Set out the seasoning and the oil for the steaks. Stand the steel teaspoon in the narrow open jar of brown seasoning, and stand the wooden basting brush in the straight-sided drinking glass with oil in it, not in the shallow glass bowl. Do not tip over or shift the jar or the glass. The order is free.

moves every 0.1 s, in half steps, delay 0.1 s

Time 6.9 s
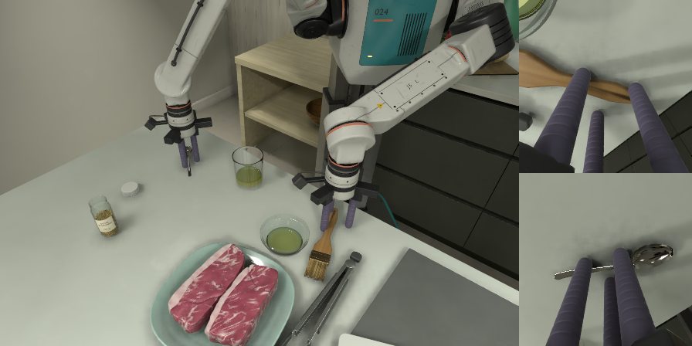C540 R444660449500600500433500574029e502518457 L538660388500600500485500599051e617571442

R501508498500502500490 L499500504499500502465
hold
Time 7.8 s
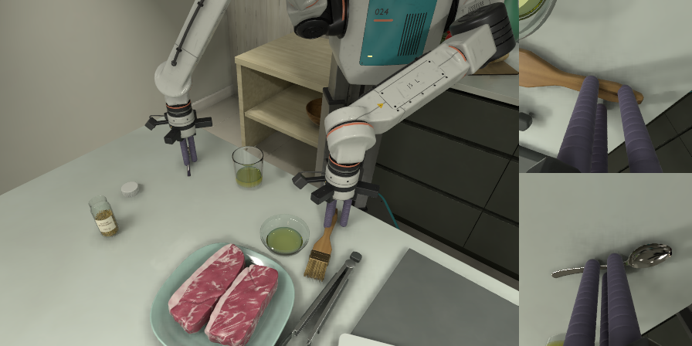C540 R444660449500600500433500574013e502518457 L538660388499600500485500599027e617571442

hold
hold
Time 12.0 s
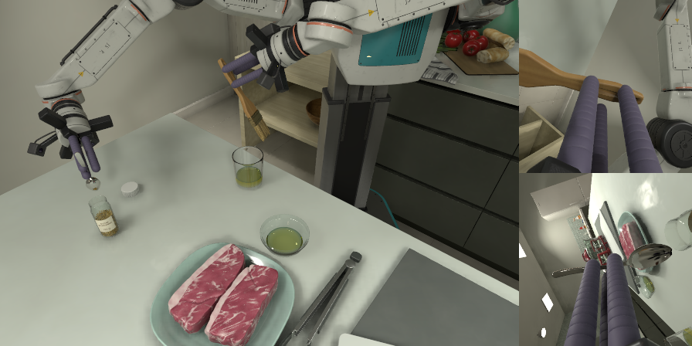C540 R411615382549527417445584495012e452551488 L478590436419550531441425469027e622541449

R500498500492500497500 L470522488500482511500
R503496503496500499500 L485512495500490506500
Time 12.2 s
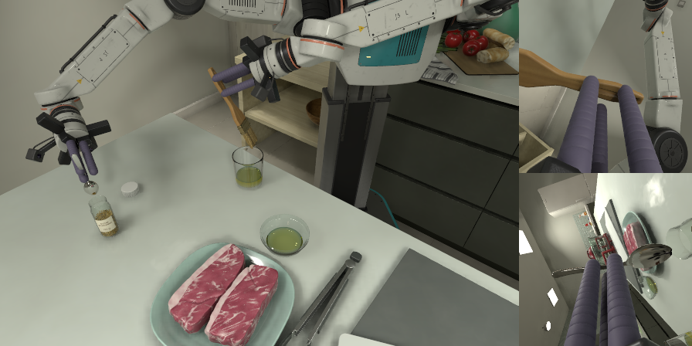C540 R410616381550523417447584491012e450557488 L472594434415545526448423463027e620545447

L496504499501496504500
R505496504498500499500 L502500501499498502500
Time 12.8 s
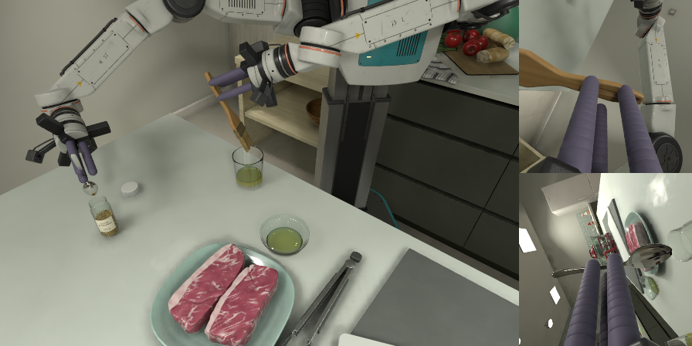C540 R410616381551521416448585489012e449559488 L471595433413543522451422461027e620547447

R507496505
R509494505
R509494505
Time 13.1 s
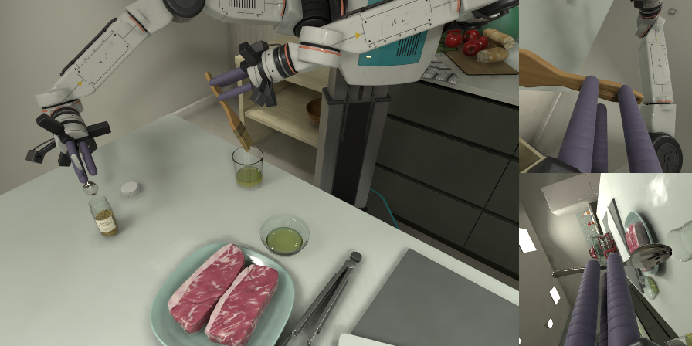C540 R410616381551521416448585490012e449559488 L471595433413543522451422461027e620547447

hold
hold
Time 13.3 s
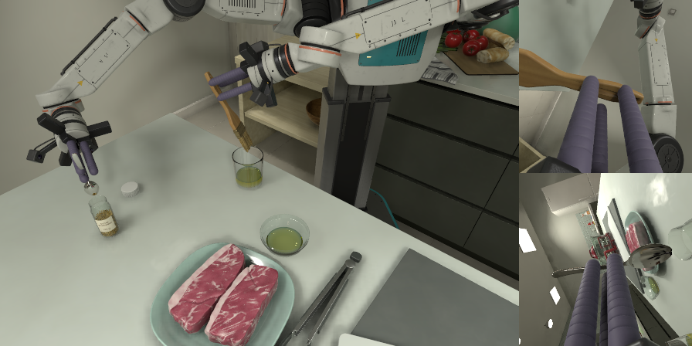C540 R411616381551521416448585490012e449558488 L471595433413543522451422461027e620547447

hold
R505498504 L502504501
R505500504 L502512501
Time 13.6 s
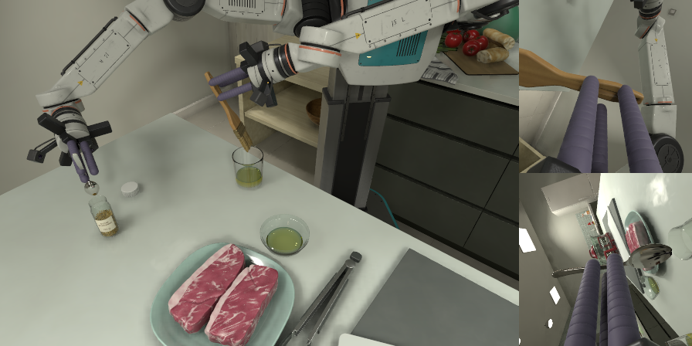C540 R411616381551521416448585490012e449558488 L471595433413543522451422461027e620547447

R503506503 L503524499
R503512503500498500500 L505536498500498500500
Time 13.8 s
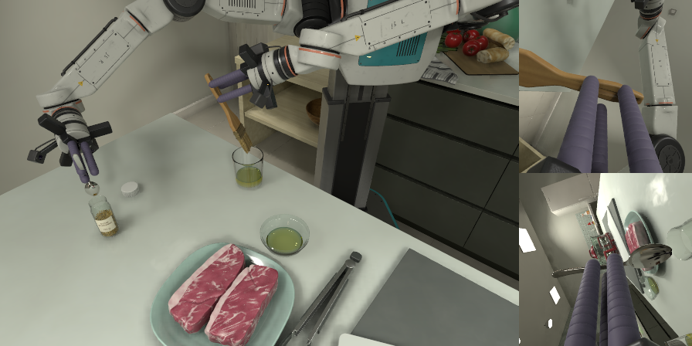C540 R411616381551521416448585490012e449558488 L471597432413543522451422461027e619548447

R505518504 L507546498
R505520504 L509552499
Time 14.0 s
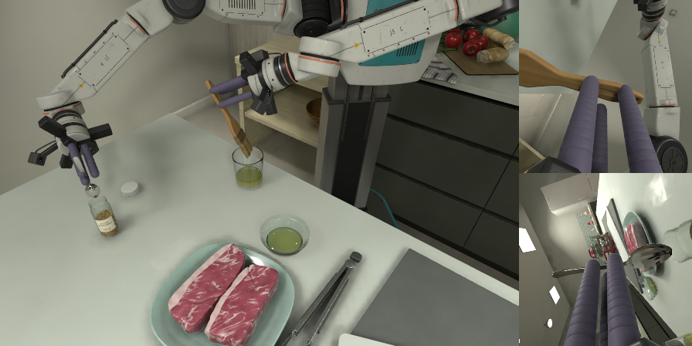C540 R411618381551521417448585489012e449560488 L471601432413543522451422461027e619551446

R506520502 L510554501
R505520504 L510552501
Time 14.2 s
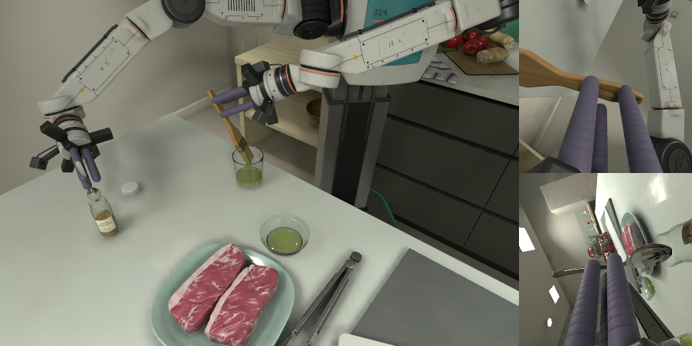C540 R411621381552521417448585489012e449562487 L472607431413543522451422461027e620554444

R504520506 L508542501
R504520506 L508532503
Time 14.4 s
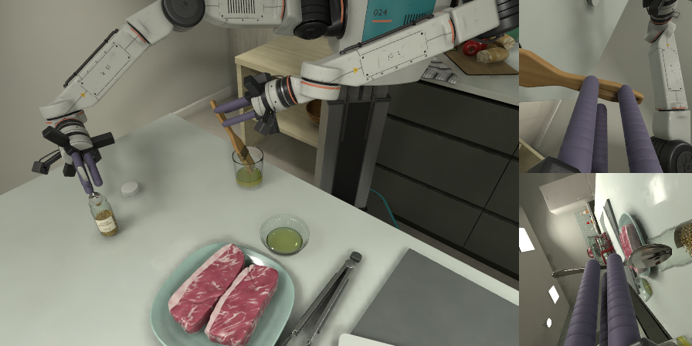C540 R411624380551521417448585489012e449565487 L472613431413543522452422461027e620558443

R505520504 L505524504501500498500
R504518506 L503516503
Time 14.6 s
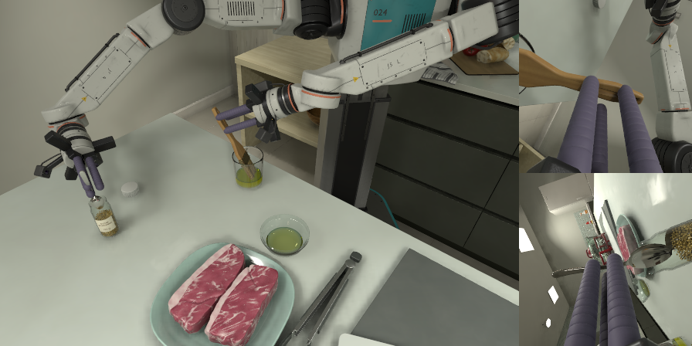C540 R411626380551521417448585489012e448567487 L473616431413543522451422461027e620561442

R504512506 L502510501
R507504505 L503504503
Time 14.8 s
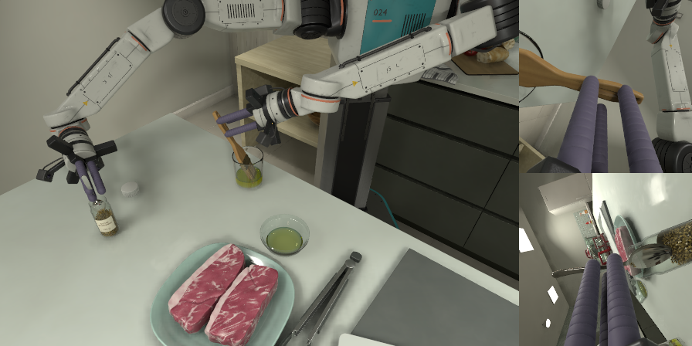C540 R411629380551521417448585489012e448569486 L473619431413544522451422460027e620562442

L503500503
hold
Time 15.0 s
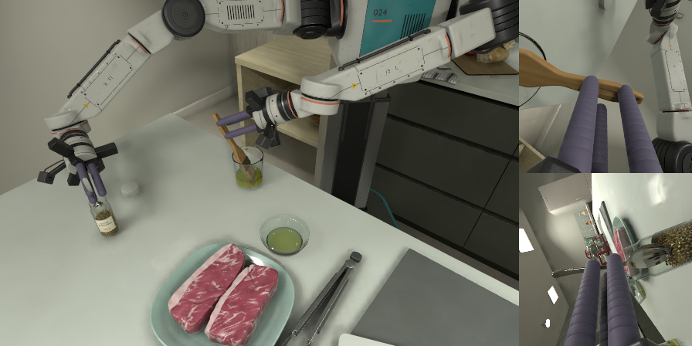C540 R411630380551521417448585489012e448569486 L473620431413544522451422460027e620562442

hold
R504496506
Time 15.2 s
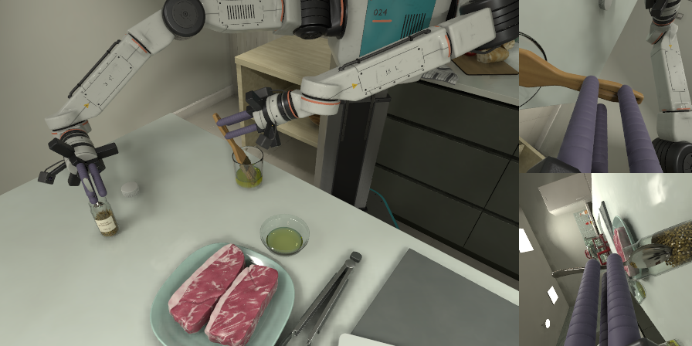C540 R411630380551521417448585489012e448569486 L473620431413544522451422460027e620562442

hold
hold
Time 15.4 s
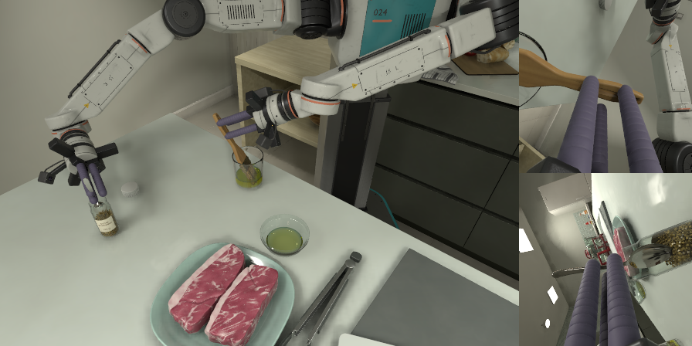C540 R411630381551521417448585489012e448569486 L473620431413544522451422460027e620562442

R505494504
hold
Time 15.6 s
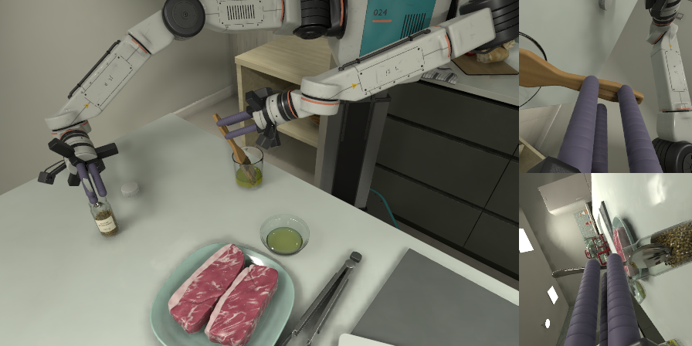C540 R411630381551521417448585489012e448570486 L473620431413544522451422460027e620562442

hold
hold
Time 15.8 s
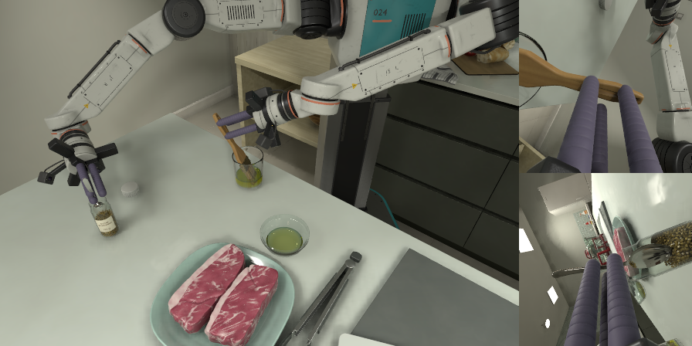C540 R411630380551521417448585489012e448570486 L473620431413544522451422460027e620562442

hold
R507494505500500500510 L503498503499500502514
